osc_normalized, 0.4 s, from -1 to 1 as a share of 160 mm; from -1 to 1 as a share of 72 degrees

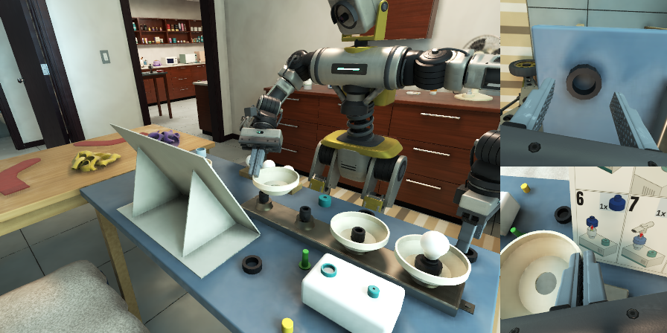R 526 -33 146, 67 33 -66, 44 -90 0, 3. L 328 418 47, 0 0 -100, 99 -17 0, 63. Base. Camera 999 422 450, -65 -65 -40, -69 72 -4

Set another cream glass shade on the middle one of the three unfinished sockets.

[-0.013, 0.489, -0.082, -0.002, 0.002, 0.119, 1.00, 0.000, 0.000, 0.000, 0.000, 0.000, 0.000, -0.15, 0.000, 0.000, 0.000]
